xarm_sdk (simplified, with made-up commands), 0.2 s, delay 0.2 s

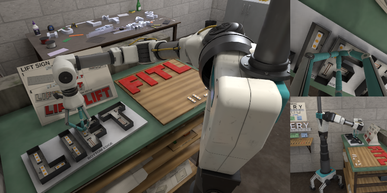R 558 -161 906, 0 0 -100, -54 -84 0, 0, tips 0 -6 199, 5 3 199, -5 3 199. Base. Camera 99 352 1549, 23 -76 -60, -96 -27 -3
arm.set_servo_cartesian([558.0, -160.6, 905.9, 179.9, 0.1, -32.9])
arm.set_gripper_position(0)
arm.move_thumb(0.0, -5.6, 198.8)
arm.move_index(5.4, 3.2, 198.8)
arm.move_middle(-5.2, 3.4, 198.9)
base.move(0.0, 0.0, 0.0)

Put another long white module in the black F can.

arm.set_servo_cartesian([513.0, -195.7, 932.8, 180.3, 0.0, -33.3])
arm.set_gripper_position(106)
arm.move_thumb(0.0, -16.8, 199.3)
arm.move_index(15.4, 8.2, 199.8)
arm.move_middle(-14.4, 7.8, 199.3)
base.move(0.4, 0.0, 0.0)
